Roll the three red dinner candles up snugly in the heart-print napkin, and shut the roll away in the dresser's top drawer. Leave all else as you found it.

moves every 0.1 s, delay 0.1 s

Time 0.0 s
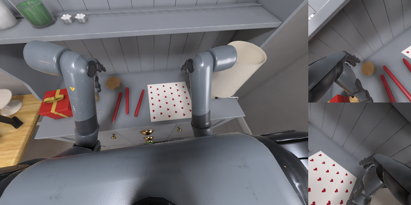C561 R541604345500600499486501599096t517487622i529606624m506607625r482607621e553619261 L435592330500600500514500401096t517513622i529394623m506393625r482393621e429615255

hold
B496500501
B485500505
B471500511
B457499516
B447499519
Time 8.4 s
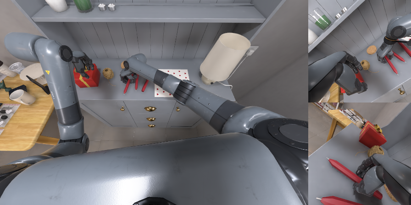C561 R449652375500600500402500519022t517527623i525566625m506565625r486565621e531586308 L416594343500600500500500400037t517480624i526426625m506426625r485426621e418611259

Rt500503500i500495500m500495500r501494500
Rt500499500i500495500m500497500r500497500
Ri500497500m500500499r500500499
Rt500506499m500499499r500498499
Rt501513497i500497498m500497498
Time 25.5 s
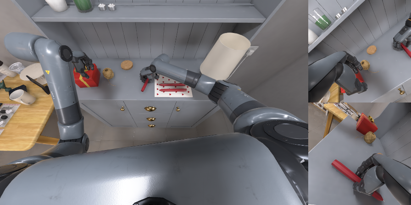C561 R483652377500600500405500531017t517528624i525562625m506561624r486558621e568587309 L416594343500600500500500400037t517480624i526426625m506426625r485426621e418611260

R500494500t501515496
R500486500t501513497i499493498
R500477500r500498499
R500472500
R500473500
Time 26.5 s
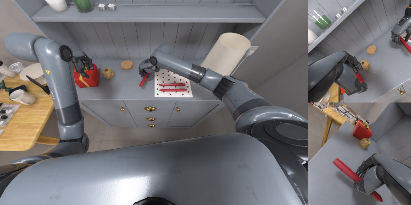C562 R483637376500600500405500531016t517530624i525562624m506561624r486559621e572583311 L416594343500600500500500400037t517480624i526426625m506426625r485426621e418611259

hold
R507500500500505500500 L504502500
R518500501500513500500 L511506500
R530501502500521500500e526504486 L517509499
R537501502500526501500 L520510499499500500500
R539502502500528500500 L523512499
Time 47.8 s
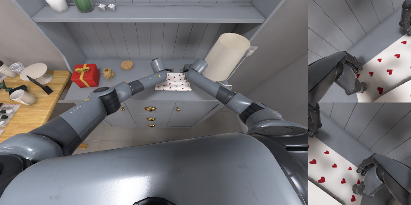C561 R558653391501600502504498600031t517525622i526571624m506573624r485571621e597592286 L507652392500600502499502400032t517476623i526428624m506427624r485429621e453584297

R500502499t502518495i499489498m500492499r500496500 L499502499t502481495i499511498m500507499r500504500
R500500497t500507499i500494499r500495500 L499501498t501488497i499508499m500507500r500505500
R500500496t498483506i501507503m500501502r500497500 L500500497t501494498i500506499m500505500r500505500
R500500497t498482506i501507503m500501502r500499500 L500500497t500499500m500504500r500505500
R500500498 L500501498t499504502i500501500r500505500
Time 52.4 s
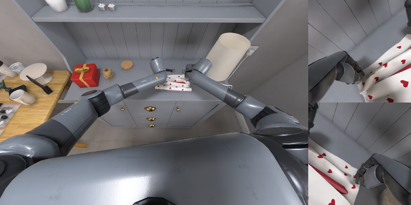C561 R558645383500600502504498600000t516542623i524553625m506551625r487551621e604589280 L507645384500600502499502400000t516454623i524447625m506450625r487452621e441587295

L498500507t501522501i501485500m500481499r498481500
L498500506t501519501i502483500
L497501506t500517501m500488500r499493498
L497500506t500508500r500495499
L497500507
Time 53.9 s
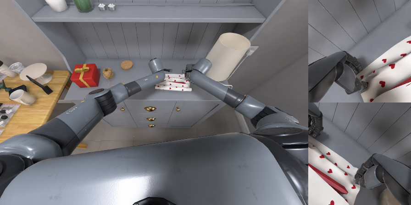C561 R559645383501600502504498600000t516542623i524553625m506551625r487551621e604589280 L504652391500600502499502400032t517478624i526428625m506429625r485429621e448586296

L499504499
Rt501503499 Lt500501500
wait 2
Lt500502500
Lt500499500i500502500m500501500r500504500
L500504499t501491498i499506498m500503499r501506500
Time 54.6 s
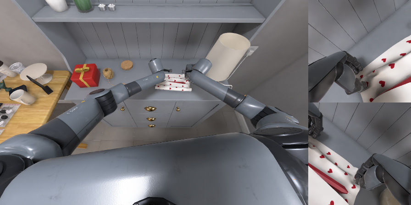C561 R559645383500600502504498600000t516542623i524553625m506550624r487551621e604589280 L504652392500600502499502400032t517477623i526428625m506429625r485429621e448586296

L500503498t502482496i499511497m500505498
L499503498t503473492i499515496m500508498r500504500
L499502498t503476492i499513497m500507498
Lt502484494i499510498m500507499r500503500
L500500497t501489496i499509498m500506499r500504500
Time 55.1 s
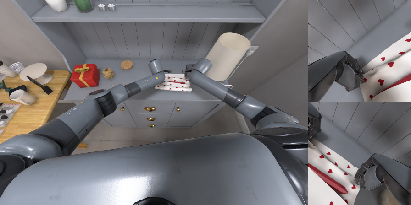C562 R558645383500600502504498600000t516542623i524553625m506550624r487551621e604589280 L504653390500600502499502400000t518456618i525442622m506437622r486435621e448587295

L499500497r500505500
L499500497t502488495i499511496m500504499r500505500
L500500498t502490496i499511497m500504500r500505500
L500500498t502488495i499512496
L500501497m500504499
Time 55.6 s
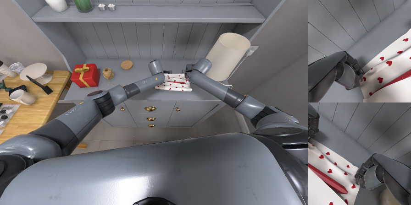C561 R559645383500600502504498600000t516542623i524553625m506550624r487551621e604589280 L504653389500600503499503400000t517454619i525442623m506442622r486442621e446588295

L500501497t503485494i499514495m500505499r500502500
L500501497t503485493m500506498r500502500
Rt500503499 L500501497
Lt504483492i499515494m500507497r500502500
L499501498
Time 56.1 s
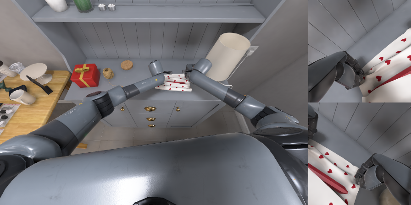C561 R559645383500600502504498600000t516542623i524552625m506550624r487551621e604589280 L504653388500600503499503400000t516454619i524443624m506443623r487445621e445588295

hold
Li499515494r500501500
Lr500501500
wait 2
Lt504482492
hold
R499500501t500502500i500499500m500501500r500502500 L500500499m500507497
R498500503t500492501i501509502m500508501r499509501 L500496499i499516493m500508497r500501500
R496500505501499500500t500478501i502518502m500518501r498519501 L500492499t504482491
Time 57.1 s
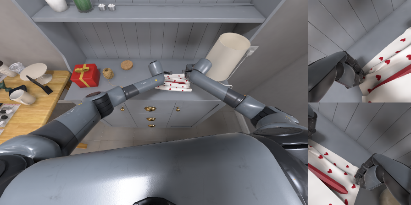C561 R558645383500600502504498600000t516542623i524553625m506551624r487552621e604589280 L504652387500600503499503400000t516453620i524444624m506443624r487447621e444589294

R495500505501498500500t500473500i502524500m500522501r498522500 L500490498
R495500505i502517499m500521500r499515499 L500490495
R495499505501499500500i501511499r499509499 L499490494m500509496e491498501
R496499505501499500500r499506499 L499490493e490498501
R496499505501499500500t501499500i500502499 L500490492
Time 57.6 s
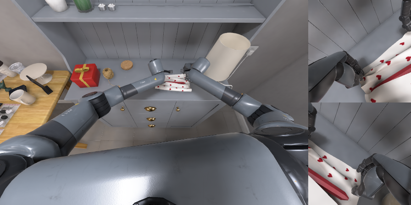C561 R556645386500600503502497600045t516515623i526577625m506577625r485575621e602590282 L504648385500600503499503400000t516453620i524444624m506443624r487448621e441588294

R496500505501499500500 L500494493
Rr500501500 L500497496
L500499499
hold
hold
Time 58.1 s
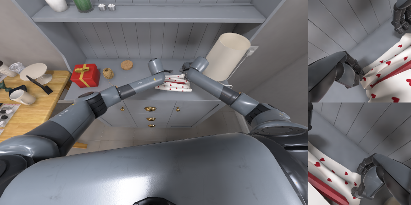C561 R555645388500600504500496600049t517514623i526579624m506579625r485579621e600590284 L504645383500600503499503400000t516453620i524444624m506443624r487448621e438589294

hold
hold
hold
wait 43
R491501498496500500500t500503501i500497501m500497500r500497500 L499500499500500497500
R482503496492500500500t500505501i500495501m500495500r500495500 L499500498500500494500
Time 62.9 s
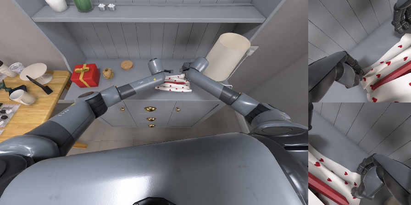C561 R555645387500600504501496600048t517514623i526579624m506579625r485579621e600590283 L504645383501600503499503400000t516453620i524445624m506443624r487448621e438589294

R481507496492500500500t500501500i500499500m500499500 L498500498500500492500r500501500
R487511497495500500500t500509499i500496499m500497499 L498500499500500492500
R494513498t500502500i500498500m500498500 L498500499500500492500
R498514499501500500500t500506499i500495499m500497499r501494500 L499500498500499493500
R500512499505500500500t500498500i500500501m500499500r500499500 L500500498500499495500
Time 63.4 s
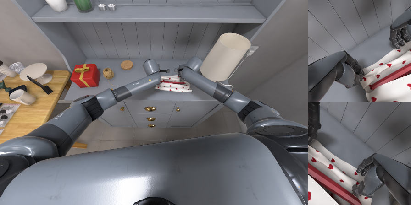C562 R548650386500600494501506600036t517521623i526574625m506574624r485574621e596592287 L504645382515599503500503400000t516453620i524445624m506443624r487449621e433591292

R500508498508500500500t500501500i500499500m500498500r500499500 L500500499500500498500
R500503497506500500500t500503500i500498500m500499500r500497500
R500503497t501512498i500494498m500497499r500495500
R501503498t502520495i499488497m500494498
R501503498t502522494i499488497m500493498r500497500
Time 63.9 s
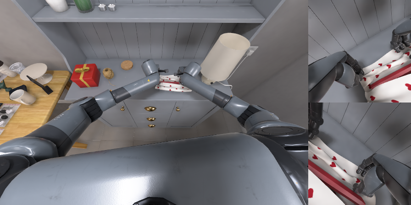C561 R548653385500600502500498600026t517527622i525568624m506571624r485569621e596594284 L504645382518598503500503400000t516453620i524445624m506443624r487449621e432592291

Rt502518494i499490498m500493499r500497500 L500500501
R500500498t501514495i499491498m500493499r500496500
R500500497i499493499m500494500r500495500
R500500497t501509497i499492498m500495500r500495500
R500501498i499491498m500496500r500495500
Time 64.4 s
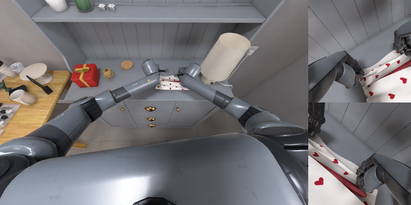C561 R548653384500600503500497600000t518546618i525559622m506561622r486563621e597595283 L504645382517598503500503400000t516453620i524445624m506443624r487449621e432592291

R500501498t501507498r500496500
R500501497t501506499m500497500r500496500
R500501497t501508497i499490497m500497500
R500502497t501510496i499489496m500497499r500497500
R500502498t502512495i499487496m500496499
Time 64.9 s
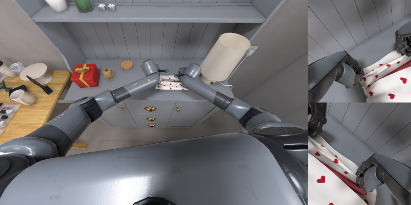C561 R548653383500600503500497600000t518546619i525559624m506557623r487557621e597595282 L504645382517598503500503400000t516453620i524445624m506443624r487449621e432592291

R500502498t502514494i499486495m500495499r500498500
R500502497t502515493i499485494m500495498
R500502497t502516492i499484494m500495498r500498500
R500502497m500495498
hold
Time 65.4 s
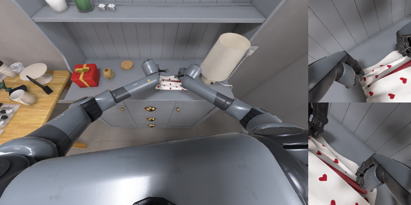C561 R548653382500600503500497600000t517546619i524558624m506556623r487554621e598595281 L504645382517598503500503400000t516453620i524445624m506443624r487449621e432592291

Rt503517492m500495498r500499500
Ri499484494
Rm500494498r500499500
Rt503518492 L500500499
R500502499i499483493r500499500 L500499498
R500498497t503519491m500494497r500499500 L500499497
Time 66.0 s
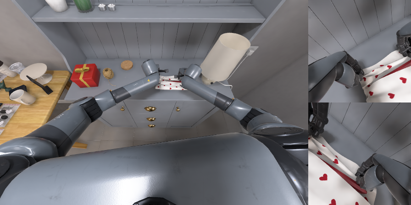C561 R548653382500600503500497600000t517546620i524557624m506555624r487553621e598595281 L504645381517598503500503400000t516453620i524445624m506443624r487449621e432592291

R500493495m500493497 L500499497
R500489494r500499500 L500499497
R500488492 L500499497
R500489490 L500499497
R500491489e509494494 L500499497
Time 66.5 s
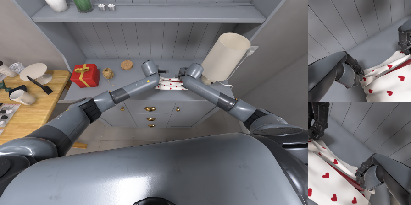C561 R548648378500600503500497600000t517546620i524557625m506555624r487551621e600594279 L504645380517598503500503400000t516453620i524445624m506443624r487449621e431593290

R500495492i499482493
hold
L500500500
Rt503520490r500499500
hold
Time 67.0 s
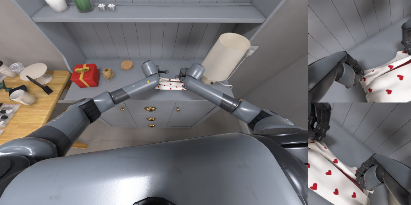C562 R548647376500600502500498600000t517546621i524557625m506555624r487551621e602592278 L504644379517598503500503400000t516453620i524445624m506443624r487449621e430593289

hold
R499500500
hold
hold
R499499500
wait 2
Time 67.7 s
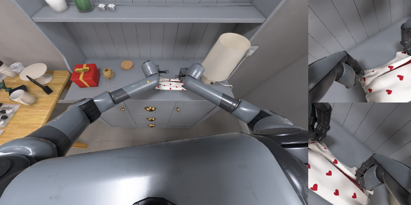C562 R547646376500600502500498600000t517546621i524557625m506555624r487550621e602592278 L504644379517598503500503400000t516453620i524445624m506443624r487449621e430593289

R500500500
hold
hold
hold
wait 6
R500498495505500500500 L500498493506500500500
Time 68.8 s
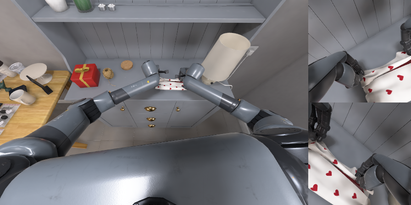C561 R547647376500600502500498600000t517546621i524557625m506555624r487550621e602592278 L504644379517598503500503400000t516453620i524445624m506443624r487449621e430593290

R500497491510500500500 L499496485512500500500
R500497487512500500500 L499496480514500500500e482514482
R500497487513500500500 L500497479515500500500e484513481
R500499489512500500500 L500501481515500500500
R500500490512500500500 L500504482515500500500
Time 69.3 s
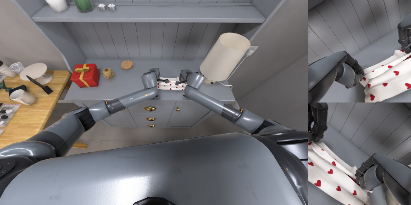C561 R548645372500598521500479598000t517546621i524557625m506555624r487550621e604595270 L504642372517596524500524403000t516453620i524445624m506443624r487449621e424598283

R500501490511500500500 L500505483514501500500
R500501489511500500500 L500504485512501499500
R500501490510500500500 L500504486511500499500i499515494
R500501491509500500500 L500505487510500500500
R500501492508500500500 L500505488509500500500
